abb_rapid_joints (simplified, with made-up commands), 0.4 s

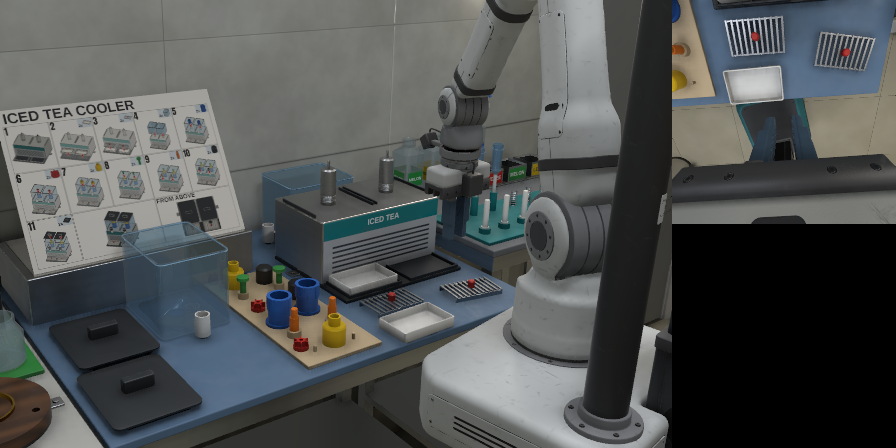R joints 27 10 137 0 33 -17, 364 -156 179, 0 0 -100, -17 -99 0, 18. Torso joints 485. Camera -405 960 691, 64 -68 -35, -72 -69 2
MoveAbsJ [27.0,10.3,136.7,-0.4,33.0,-17.0], v10, fine, tool0;
g_MoveTo 18.1;
Set_torso [485.2];

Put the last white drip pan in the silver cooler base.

MoveAbsJ [27.0,10.6,136.8,-0.4,32.6,-17.0], v150, fine, tool0;
Set_torso [449.7];
